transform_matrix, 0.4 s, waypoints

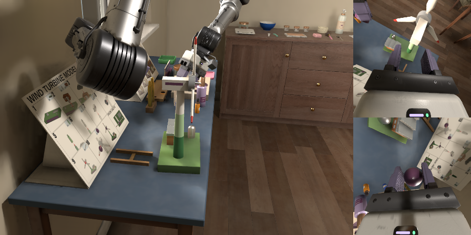R 11 -98 196, 42 38 -82, 59 57 57, 42. L 109 134 311, -81 -27 -53, -34 94 4, 48. Base. Camera -99 995 581, 11 -90 -43, -99 -13 3
right matrix: -0.687 0.590 0.423 0.011 0.726 0.574 0.379 -0.098 -0.019 0.568 -0.823 0.196; gripper: 0.042
left matrix: -0.485 -0.340 -0.806 0.109 -0.212 0.939 -0.269 0.134 0.849 0.040 -0.527 0.311; gripper: 0.048
base: 0.000 0.000 0.000

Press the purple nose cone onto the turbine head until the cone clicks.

right matrix: -0.753 0.222 0.620 -0.085 0.518 0.780 0.350 -0.004 -0.406 0.585 -0.702 0.246; gripper: 0.032
left matrix: -0.460 -0.078 -0.885 0.078 -0.031 0.997 -0.072 0.127 0.888 -0.006 -0.461 0.308
